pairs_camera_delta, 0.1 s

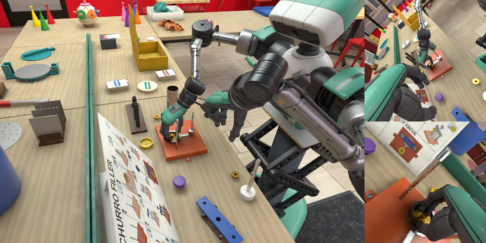R -40 56 973, -3 78 63, -87 29 -41, 18, tips 15 29 124, 24 63 125, 6 61 125, -10 42 59, -22 40 53. L 108 18 585, -3 79 62, 33 59 -73, 45, tips 15 -17 124, 23 -77 125, 6 -77 125, -10 -40 66, -21 -39 59. Base. Camera 690, 4 -78 -62

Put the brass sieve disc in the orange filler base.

R: position x=+0 y=+0 z=-1 grip=+4 thumb thumb_x=+0 thumb_y=-1 thumb_z=+0 index index_x=+0 index_y=+1 index_z=+0 middle middle_x=+1 middle_y=+4 middle_z=+0 ring ring_x=+0 ring_y=-1 ring_z=+5 little little_x=+0 little_y=-1 little_z=+3 | L: position x=+0 y=+0 z=+0 grip=+1 thumb thumb_x=+0 thumb_y=+1 thumb_z=+0 index index_x=+0 index_y=+0 index_z=+0 middle middle_x=+0 middle_y=-1 middle_z=+0 ring ring_x=+0 ring_y=+0 ring_z=+0 little little_x=+0 little_y=+0 little_z=+0 | base forward=+0 left=+0 turn_left=+0.0
